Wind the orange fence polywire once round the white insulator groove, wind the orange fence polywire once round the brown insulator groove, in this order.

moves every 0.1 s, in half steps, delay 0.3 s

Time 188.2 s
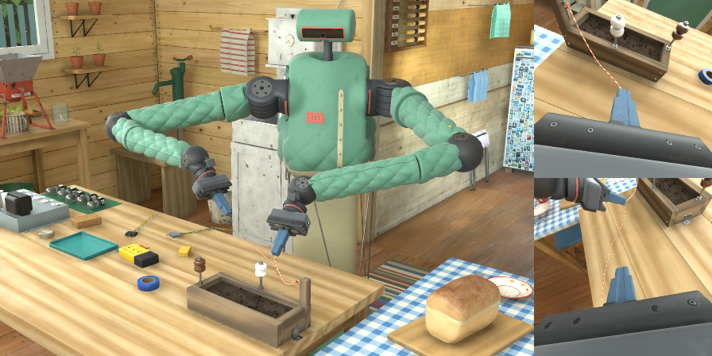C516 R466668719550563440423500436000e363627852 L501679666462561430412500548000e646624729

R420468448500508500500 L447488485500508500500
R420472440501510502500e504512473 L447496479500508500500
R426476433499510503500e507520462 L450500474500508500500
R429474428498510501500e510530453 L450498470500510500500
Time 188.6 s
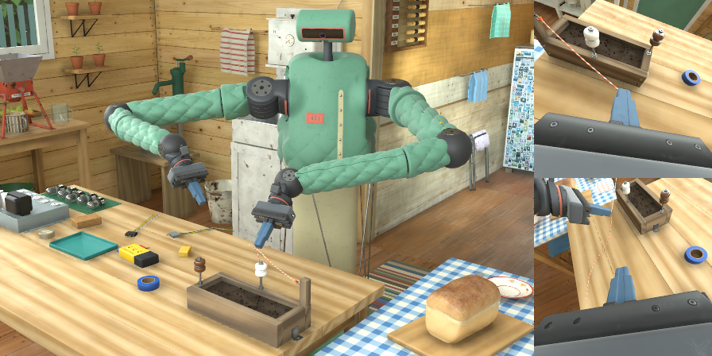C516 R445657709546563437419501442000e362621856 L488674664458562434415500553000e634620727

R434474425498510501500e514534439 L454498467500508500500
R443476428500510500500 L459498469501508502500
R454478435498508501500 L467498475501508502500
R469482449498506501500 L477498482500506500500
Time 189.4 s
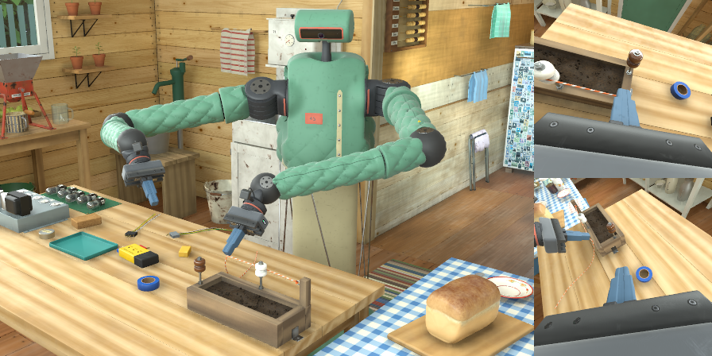C516 R419649681539563432413501451000e365627841 L470674651452563439421501562000e618618726

R500498500 L499500504
hold
hold
hold
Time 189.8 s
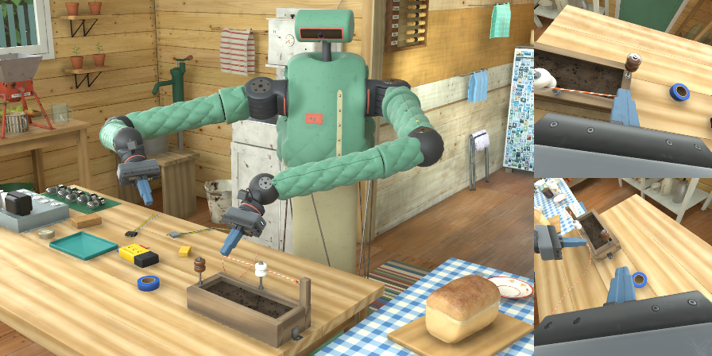C516 R417647677537562431412500453000e366628838 L469673650451563440423500563000e617618726

R505502503500500500536
R517508507500502500500
R534516514
R553526523500504500500
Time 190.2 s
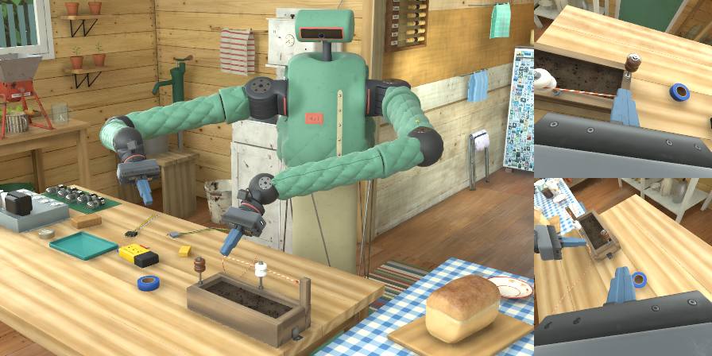C516 R416647677537562431412500453000e366628837 L469673650451563440423500563000e616618726

R570534528501504502500 L502500506
R582542533501504502500
R591548534500506500500
R593554535500506500500
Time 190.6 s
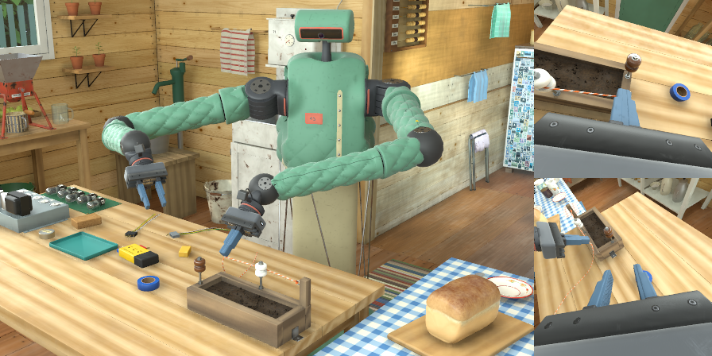C516 R423650679536562430411501455036e366629838 L469673650451563440423500563000e617618726

R591554534503506501500
R591554534503506501500
R593554533502506499500e517542474
R590554532500504500500
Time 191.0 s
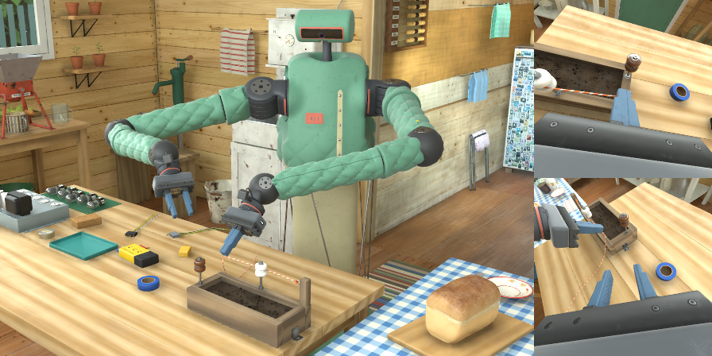C516 R441660686532562429409500459036e367633838 L469673650451563440423500563000e616618726

R590556532500504500500
R589558528502506499500 Le469504502
R588558524503506501500
R585562521501506502500
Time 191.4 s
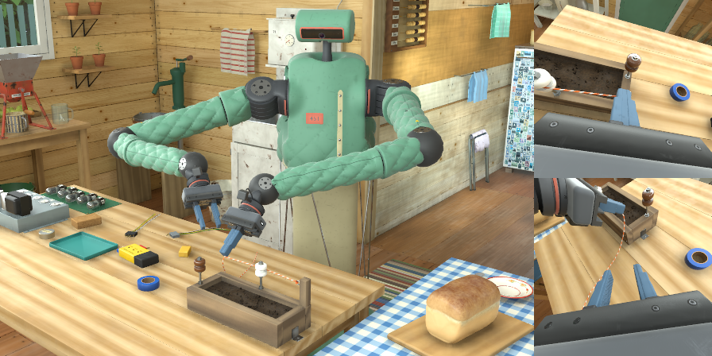C516 R460672693529563428407500463036e370641834 L469673650451563440423500563000e616618726

R571560517
R554556512500504500500e529548480
R540554508
R526544502500502500500 L499502504
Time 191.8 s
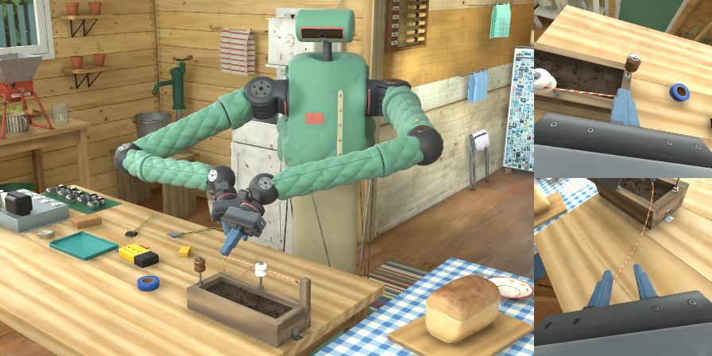C516 R480686698525564427406500467036e378658826 L469673650451563440423500563000e616617725

R511534501500502500494
R504526501
R503522501
R501520504
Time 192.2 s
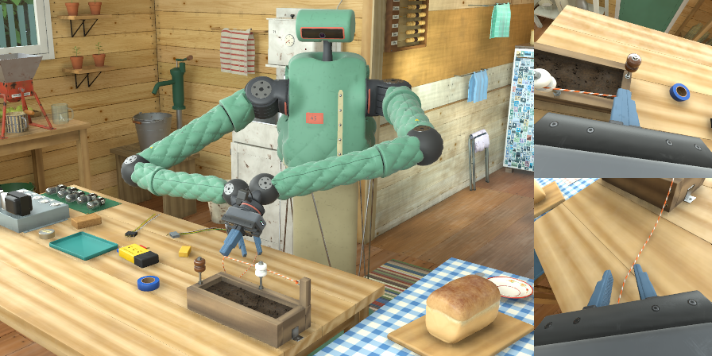C516 R487696699524564427405500469036e382664824 L469673650451563440423500563000e615617725

R501516504
hold
hold
hold
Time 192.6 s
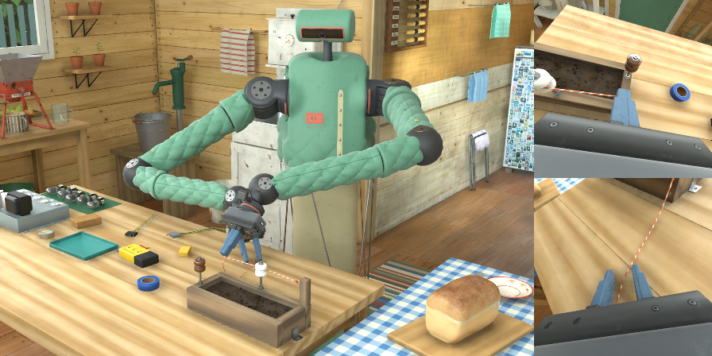C516 R487701699524564427405500469030e383667825 L469673650451563440423500563000e615617726

hold
R503508501503500501470
hold
hold
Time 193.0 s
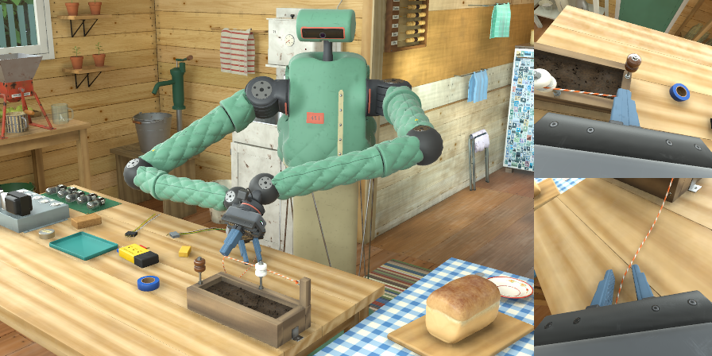C516 R487701699524563426405500469030e383667826 L469673650451563440423500563000e615617725

hold
hold
R503508501
R501502504
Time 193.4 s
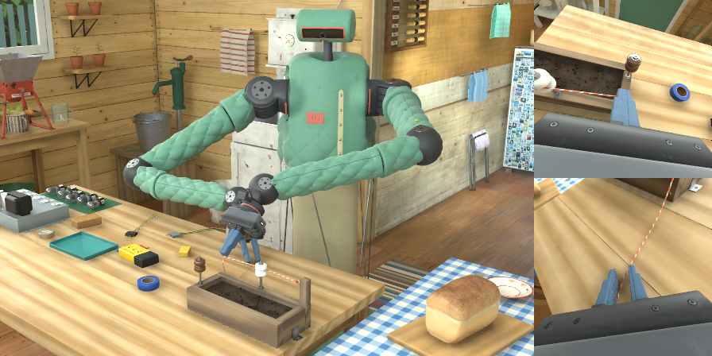C516 R487701699523564427405500469001e383667825 L469673650451563440423501563000e615617725

R498494507
R490484514500498500500
R481474519
R474468523500498500500
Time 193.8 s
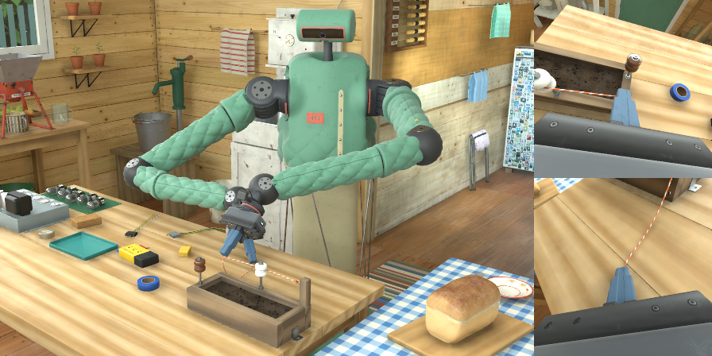C516 R487701699524564427405500469000e383666826 L469673649451563440423500563000e615617726

R464462526500496500500e465446530
R452458526500494500500e460436538
R438456524e458432547
R431452520500496500500e460428551
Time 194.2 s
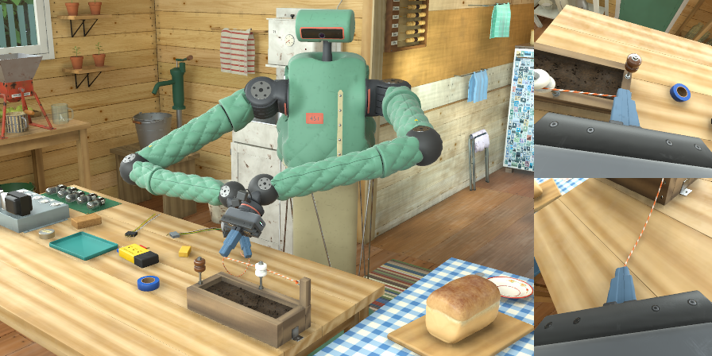C516 R482697703524564427405500468000e379662829 L468673649451563440423501563000e615617726

R427450515498494501500e464426551
R423452508498494501500e471430547
R418450501500494500500e473432546
R420450494499496498500e482442535
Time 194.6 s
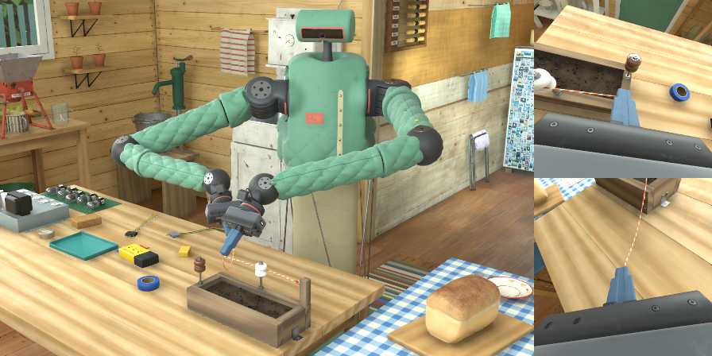C516 R470687707527564428406500465000e370646839 L469673650451563440423500563000e616617725

R418448486499496498500
R417446478500494500500 L502500506
R421444469498494501500
R425444457498496501500
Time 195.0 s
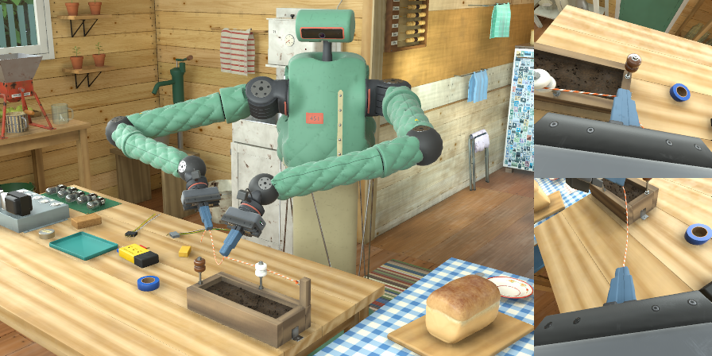C516 R452676707530563428408500462000e364631850 L469673649451563440423500563000e615617726

R429446447500496500500
R434444439500496500500
R440444431498496501500
R455448431498496501500
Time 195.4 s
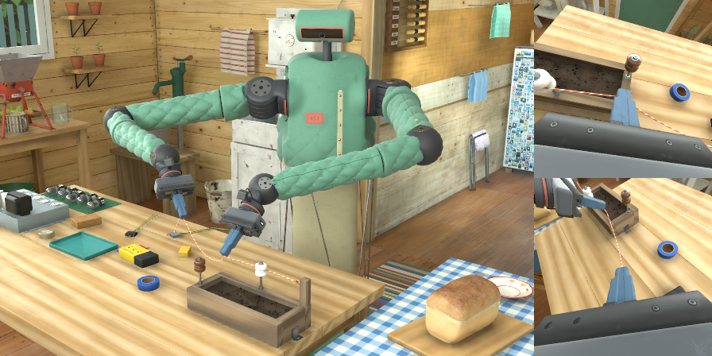C516 R434664700533563429409500458000e362623854 L469673650451563440423500563000e616617725

R467456437498496501500
R482464449
R490474461
R496482476500500500500
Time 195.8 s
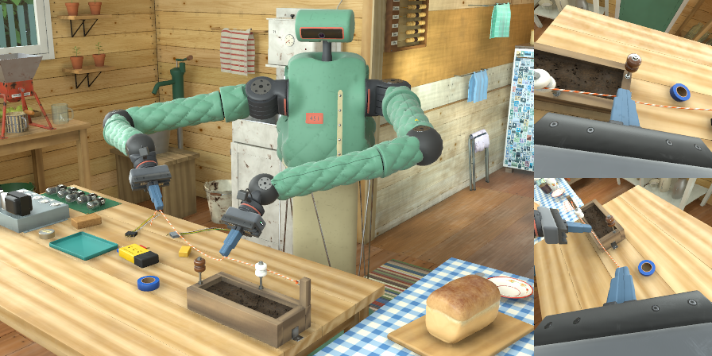C516 R421653686535562430411500455000e364626845 L469673649451563440423500563000e616617725

hold
R503496501 L501500508
hold
hold
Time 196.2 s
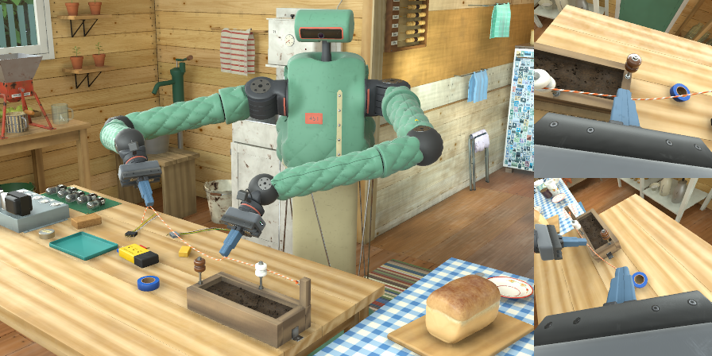C516 R417647676536562431411500454000e366629837 L469673649451563440423500563000e616617725

hold
L499502504
R503500501
hold
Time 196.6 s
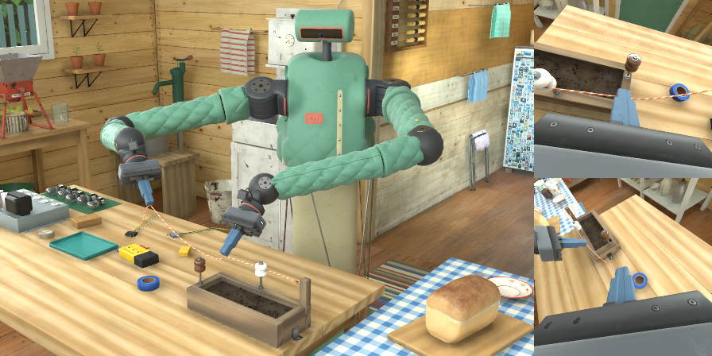C516 R417647676536562431411500454000e366629837 L469673650451563440423500563000e616617725

hold
L502500506
hold
hold
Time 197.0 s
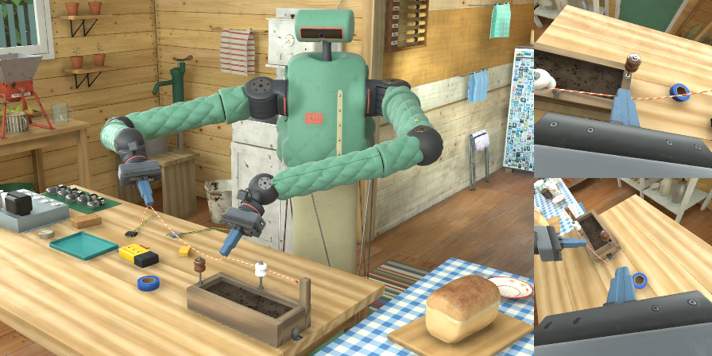C516 R417647676536562431411500454000e366629837 L469673649451563440423500563000e616617725

hold
hold
hold
hold
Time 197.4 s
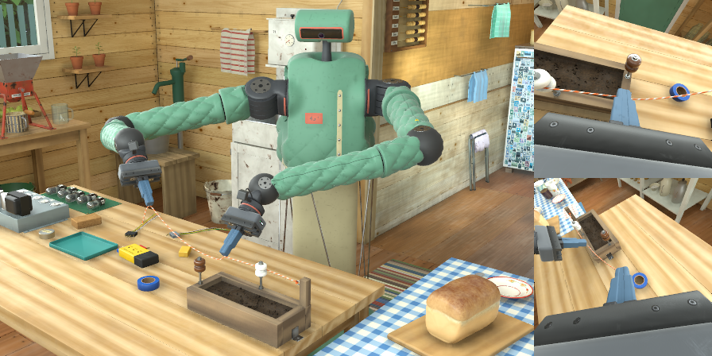C516 R417647676536562430411500454000e366629837 L469673650451563440423500563000e616617725

hold
hold
hold
R496494482 L498502494
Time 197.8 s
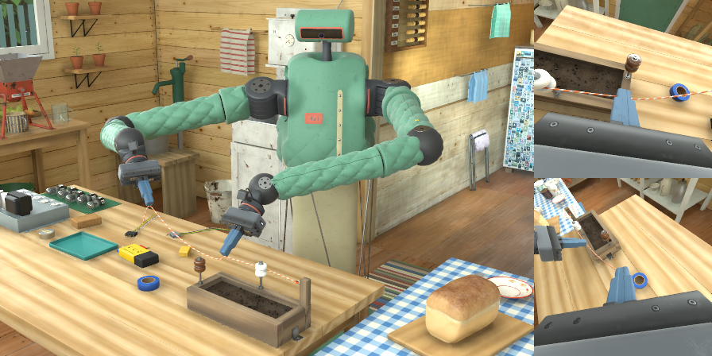C516 R417647676536562431411500454000e366629837 L469673650451563440423500563000e616617725

R490488461497500499500e519524448 L495500483
R486480442e525524433 L488500470
R482470430497500499500 L483496461499500503500
R488460418496500499500 L484488449
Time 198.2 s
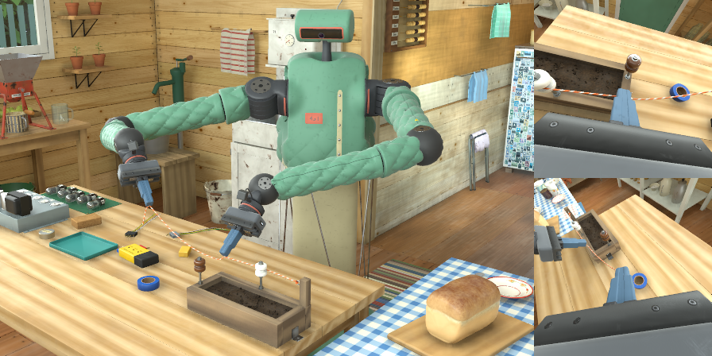C516 R417646673536562430411500454000e367630833 L468673648451563440423500563000e615617725

R493456414 L489482440496500501500
R502458403496500499500 L498478429497500503500
R511466396 L510482419497500503500e417512510
R524482398 L522488419495500504500e421516510
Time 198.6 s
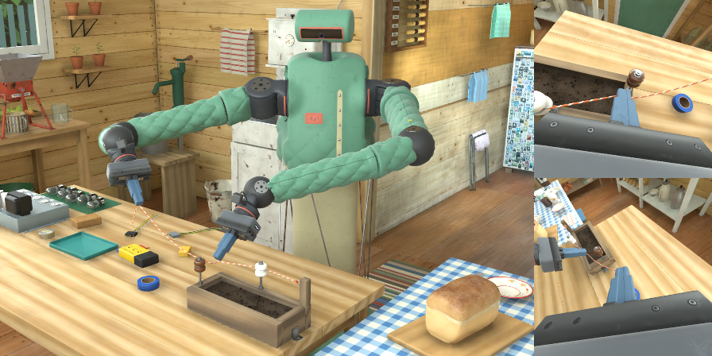C516 R413640657538560429411501453000e374632817 L464672638450562440423500563000e607616726

R530490404496502499500 L535492426
R543496413 L550498432497500503500
R553498422 L558500439
R563496434 L566498451
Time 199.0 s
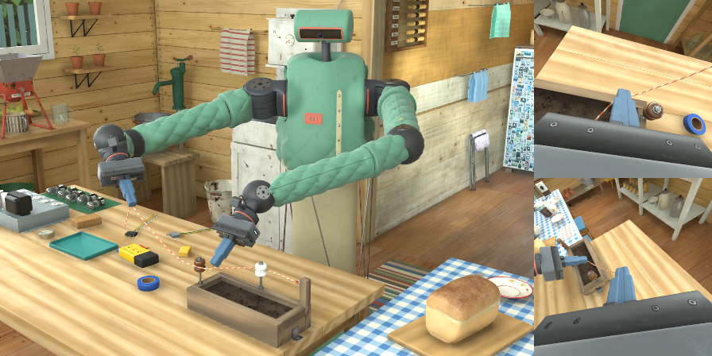C516 R414635637538559429412501453000e382633800 L465669622449560438423500563000e603615726

R569496446 L572496462496500501500
R576498461 L577498473
R578496475 L579500485
R577496490 L578498500
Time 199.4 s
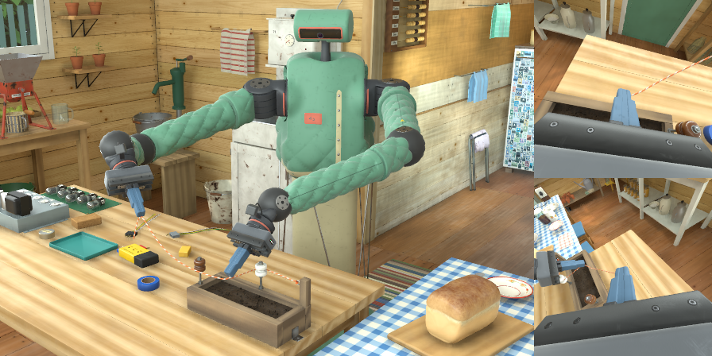C516 R426635618539557428412501453000e397632781 L478669607448559438423500564000e607617726

R577498505 L579500510502500499500
R575498518 L574500522
R570500530501500502500 L569502532502500499500e530508503
R560502542503500501500 L560502542
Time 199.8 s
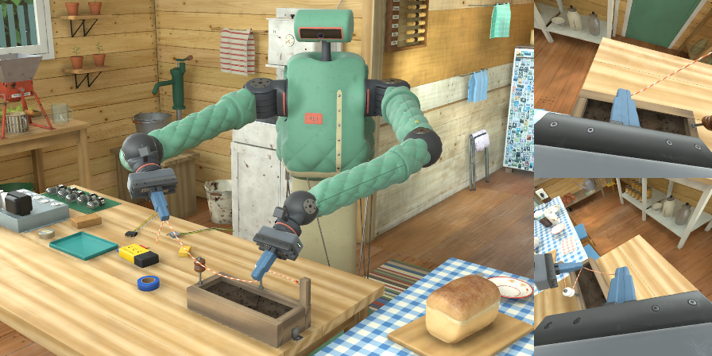C516 R442635613538557427411500454000e401632776 L495669604448558437423500564000e622618726

R552500551503500501500 L551502549503500497500
R544500557503500501500 L544504559
R533500563 L533502565503500497500
R521502567504498501500 L519504567503500497500
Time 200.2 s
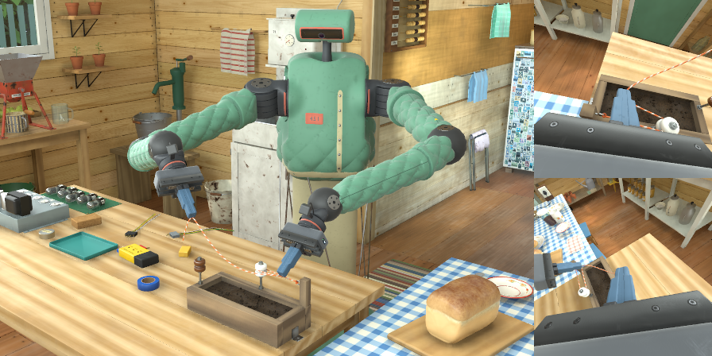C516 R456634621537558428411500454000e399634779 L509668611448559438423500564000e639616727

R507502569 L505502570503500497500e503500501
R498500566 L495504569504500499500
R487500565503500501500 L487502565504500499500
R477500560e469498541 L475504560
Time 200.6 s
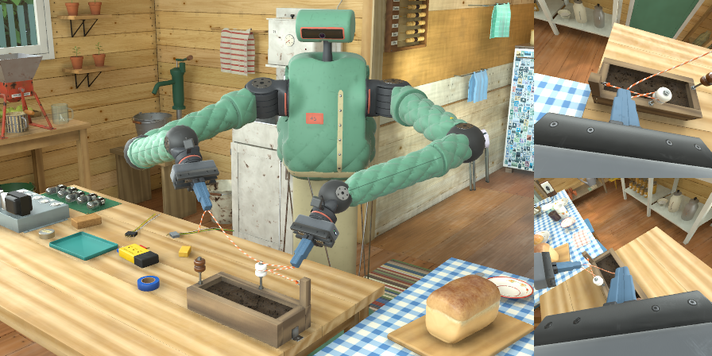C516 R462634634537560429411500454000e393635787 L515669625450561439423500563000e650616730

R469500554 L467502555
R458500547 L459502549
R456502539 L454500540e446506488
R446506534 L449502531
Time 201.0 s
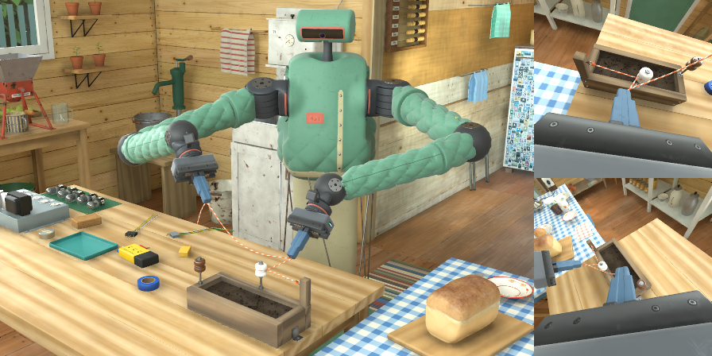C516 R458634647536561429411500454000e384633797 L511669638451562440423500563000e651617730

R442516529 L448502521
R435530525 L447504513
R431540522 L449504504
R431554522 L453506496e414508488
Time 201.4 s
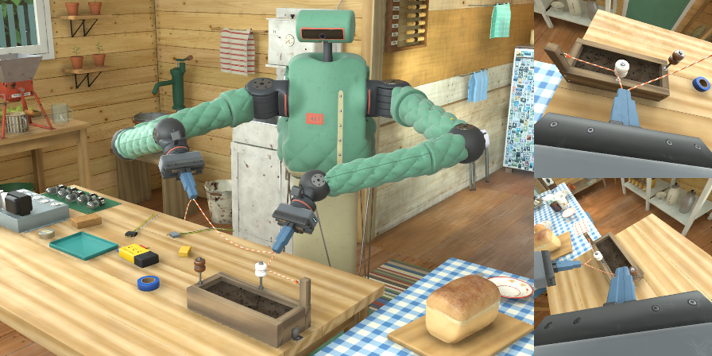C516 R447636655536561430411500454000e378633808 L500669645450563440423500563000e644618728

R439562520 L456506489
R449568516 L467504483500500500500
R459572515 L474508483
R469572514 L479506481
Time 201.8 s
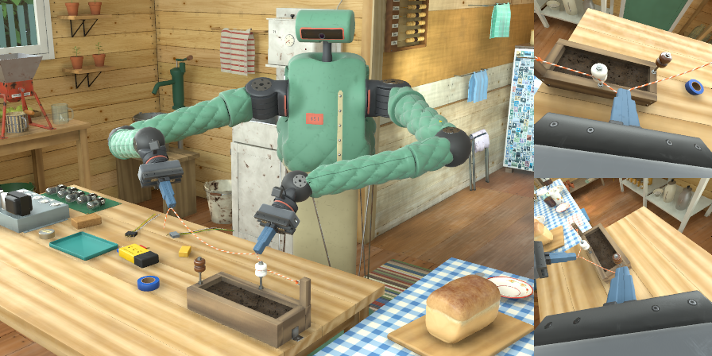C516 R433644659537561430411500454000e374633816 L490670645451563440423500563000e636618727

R479570513 L484506484498500501500
R488564510 L489506485
R495554510 L494504487
R498540507 L497504490
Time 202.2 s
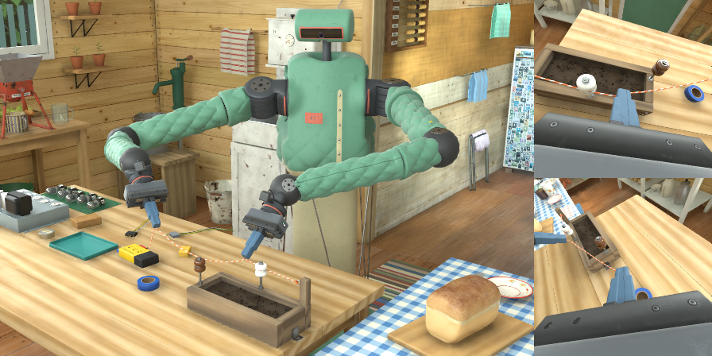C516 R423659661537561430411500454000e372636823 L483672641451563440423500563000e628619726

R501524504 L500502494498500501520
R503510503
hold
L501500504
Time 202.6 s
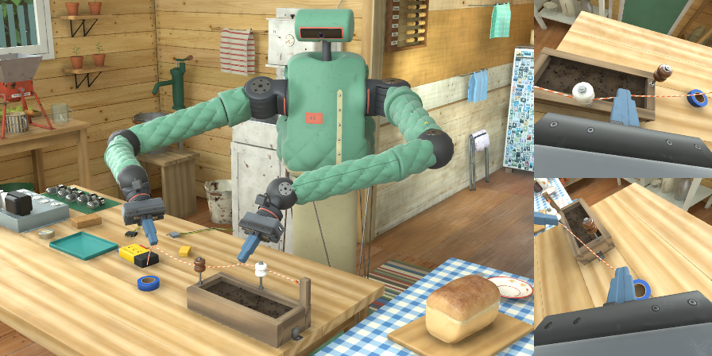C516 R421672663537561430411500454000e372639826 L481673637451563440423500563000e624620726

R503498501 L501498504500500500530
R499500496 L504488505
R497504490 L509474508499500503500
R494502487 L519462513499498503500e487492498
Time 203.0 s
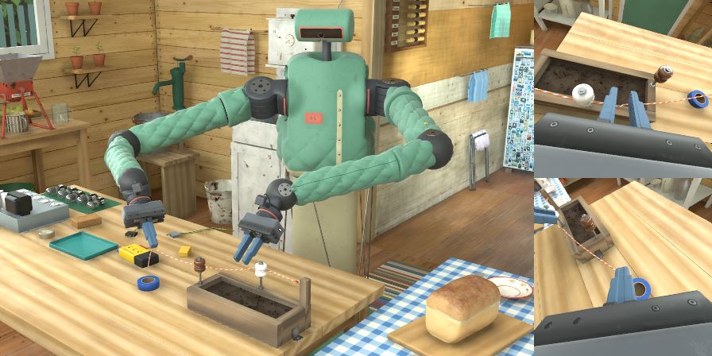C516 R421673663537561430411500454000e372639826 L480673637450562439423500564030e624620726

R488500483498500501500 L532454521499498503500e501484497
R483496478497500499500 L550452532497498503500e525484500
R479496473e521518460 L569452539497498503500
R481498468 L580462541497498503500
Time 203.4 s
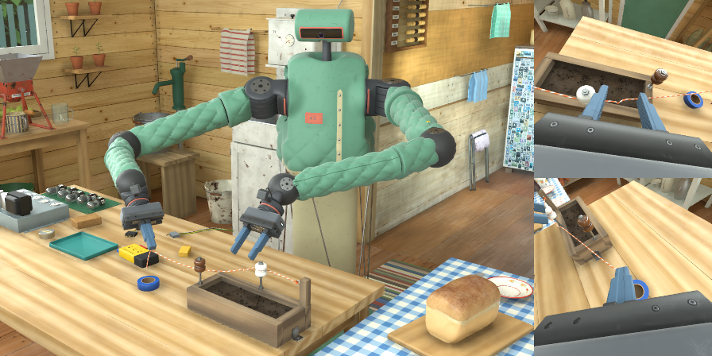C516 R420674661537561430411500454000e373640825 L482668638450561439422500563050e627618726

R484496463498500501500 L585470544497498503500
R489500459 L587480543497498503500
R488500457497500499500 L587482543497498503500e560506517
R490502457 L589488543497498503500e566506521
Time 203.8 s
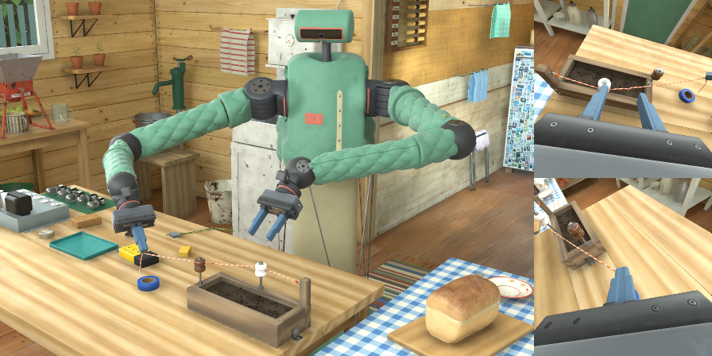C516 R415673655537560429411500454000e374641820 L495657646450558436421500562050e643613728

R494502460498502501500 L589492541497498503500e562506522
R498500467498502501500 L582496539497498503500e558510523
R499498477 L567496531496498501500e544510520
L542498520
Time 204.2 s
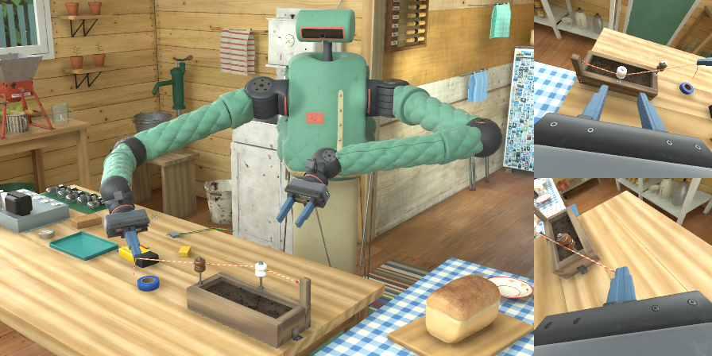C516 R412673645538559429412500453000e380644810 L516652656450555433420500560050e668614735

R502500499
hold
R500502500
hold
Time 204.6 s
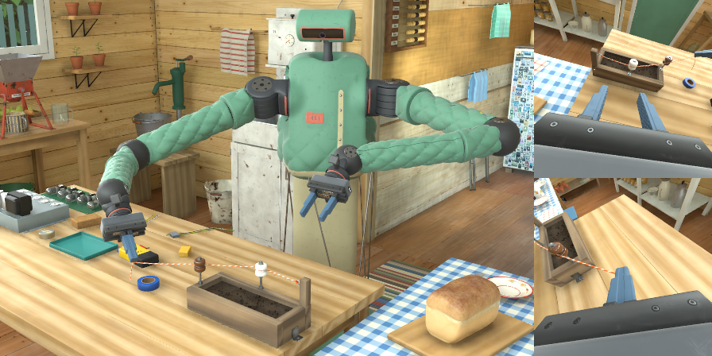C516 R412673641538558428411500454000e382645807 L528651662450553432419500559050e677614740

hold
R502494506
R500492506
hold
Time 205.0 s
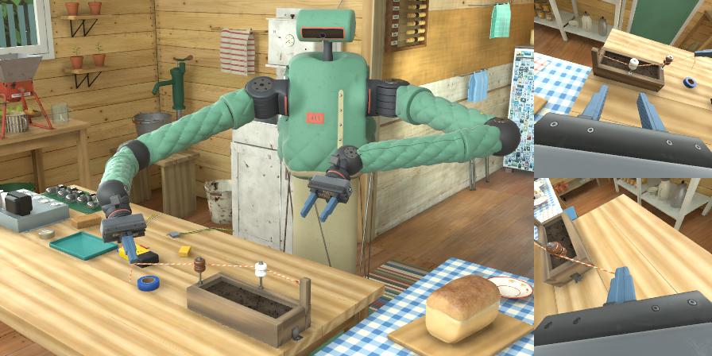C516 R412674640538558428411500454000e382645807 L528652661450553432419500559050e677614740

hold
hold
hold
hold
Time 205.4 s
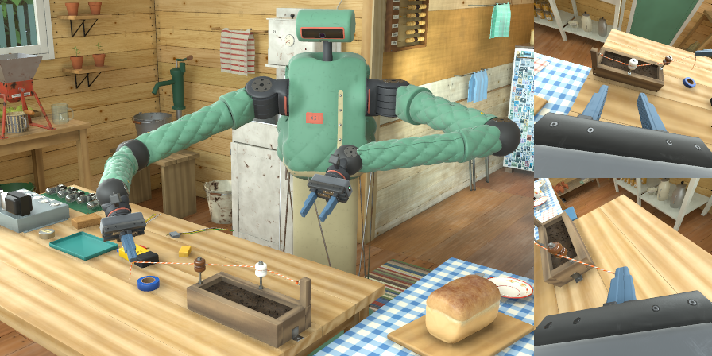C516 R411673641537558428411500454000e382645808 L527651662450553432419500559050e677614740

hold
hold
L503500503
R502496499
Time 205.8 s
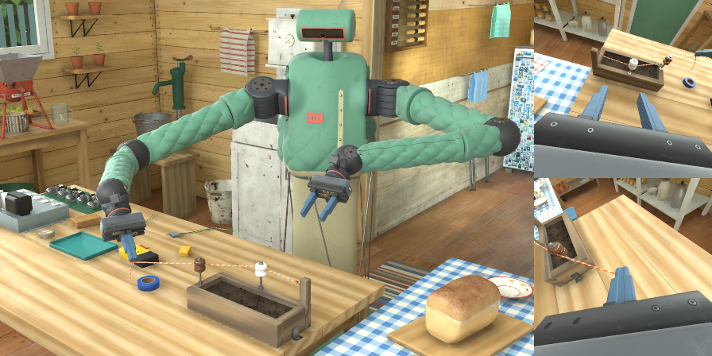C516 R411673641537558428411500454000e382645808 L527652661450553432419500559050e677614739

R502496493
R503498482
R505500469497500499500
R507500458
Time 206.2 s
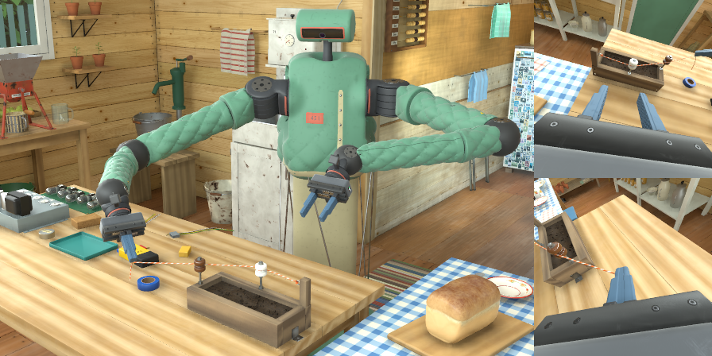C516 R411673640537558428411500454000e382645807 L527652662450553432419500559050e677614740

R510498446
R518492438498500501500
R528488430
R538482427497500499500
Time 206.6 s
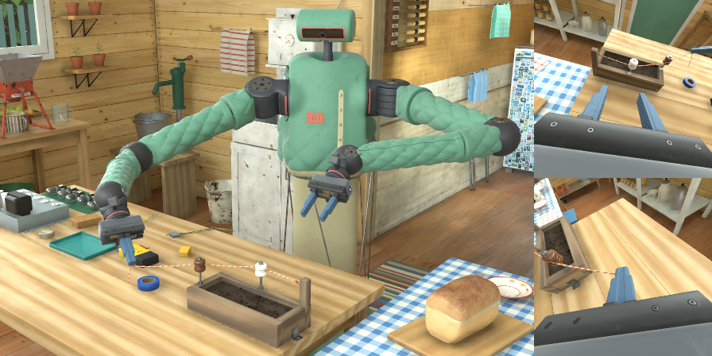C516 R412673632538557428411500454000e388646798 L527652662450553432419500559050e677614739

R547480430
R555480436498502501500
R563482442
R568486449
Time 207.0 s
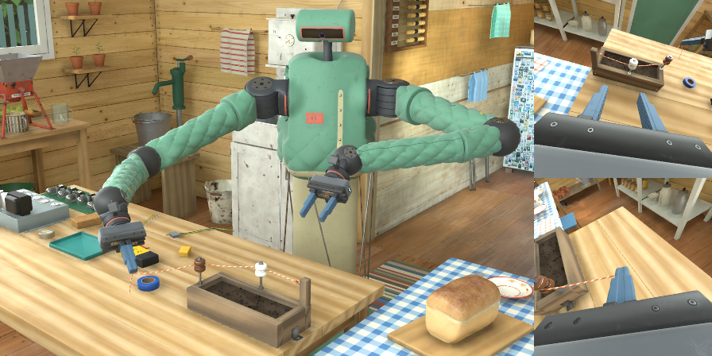C516 R418671617539556427412501453000e399645783 L527652661450553432419500559050e677614740

R572490456
R576496463
R579498471
R580498481
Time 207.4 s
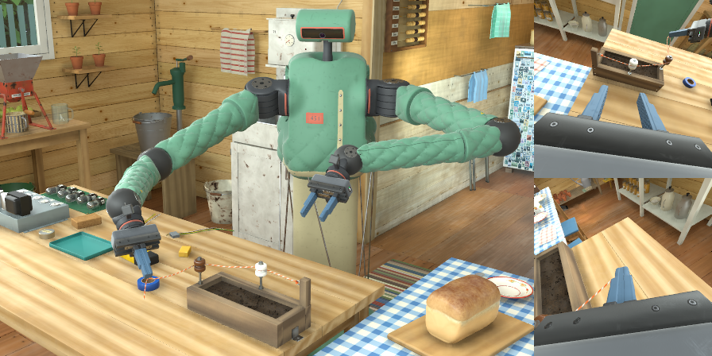C516 R431668604539556427411500453000e410643771 L528652662450553432419500559050e677614740

R584498492
R585494502
R583488511
R585482521501500502500
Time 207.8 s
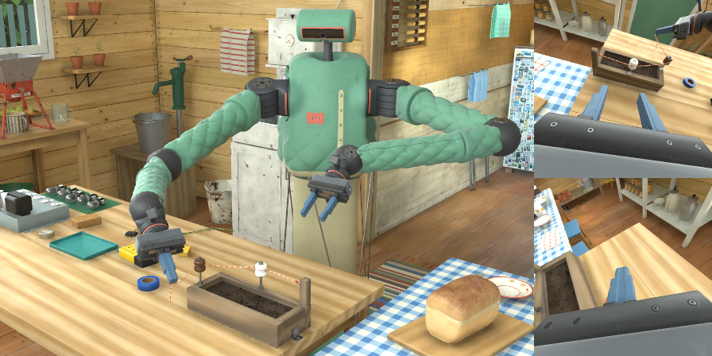C516 R448668598538556427411500454000e417643766 L527652662450553432419500559050e677614739

R577476532503500501500
R572474540
R568476548503500501500
R559482554
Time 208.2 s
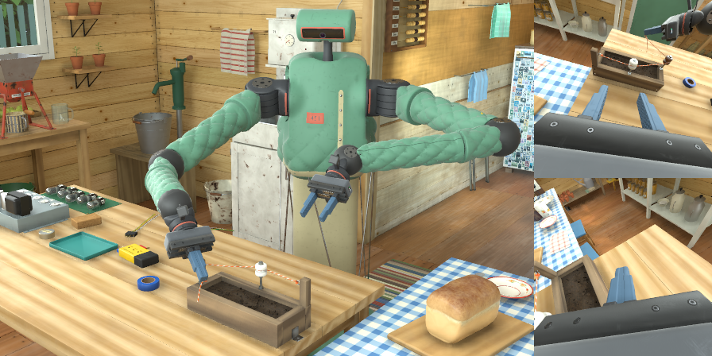C516 R463666600538556427411500454000e418642765 L527652661450553432419500559050e677614739

R556486562503498501500
R547492567504498501500
R541496569
R534500573503500501500
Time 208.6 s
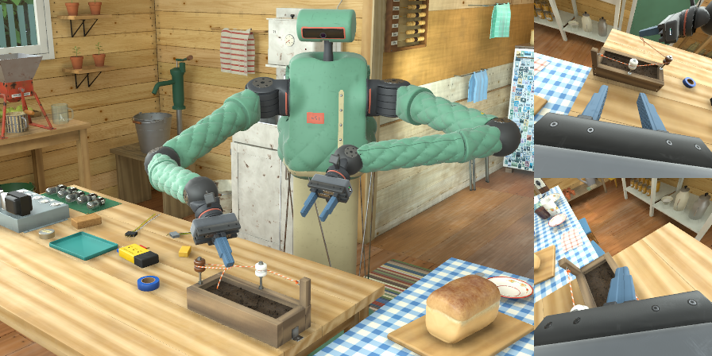C516 R479661611537558427411500454000e412641769 L528652662450553432419500559050e677614739

R525502578503500503500
R515502579505498503500
R505502580
R496504579503500501500
